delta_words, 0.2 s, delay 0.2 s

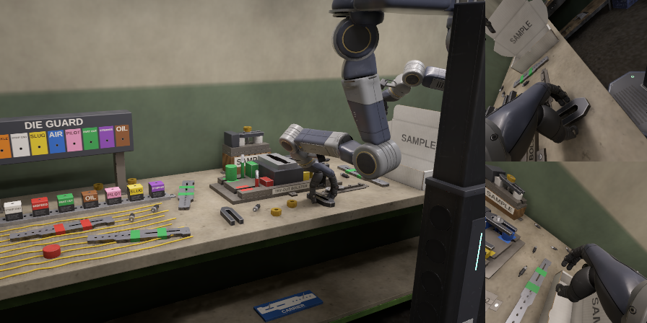R 487 299 1611, -7 99 14, -45 -15 88, 37, tips 15 20 124, 23 73 125, 6 73 125, -10 40 66, -22 39 60. L 263 502 1358, 0 100 -1, -87 0 -49, 52, tips 15 -13 124, 24 -80 125, 6 -80 125, -10 -40 66, -21 -39 60. Base. Camera 518, 0 27 96, 100 -1 0

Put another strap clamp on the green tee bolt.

R right 0 close 1t500500500i500500500m500500500r500500500l500500500 L up 1 ccw 1 close 9t500495500i500505500m500505500r500500500l500501500 B500500500
